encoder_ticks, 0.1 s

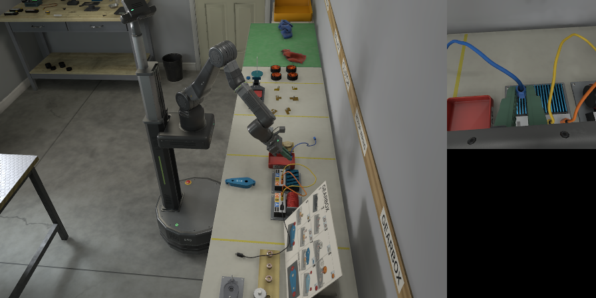R joints 36 46 80 59 27 -85, 605 -329 150, 70 -3 -71, 0 -100 4, 12. Torso joints 533. Base. Camera 511 -1749 1350, -12 77 -63, 99 12 -5
2456,2570,2960,2721,2353,1082,12,533,0,0,2048

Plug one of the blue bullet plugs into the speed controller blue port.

2513,2598,2975,2820,2387,951,0,533,0,0,2048
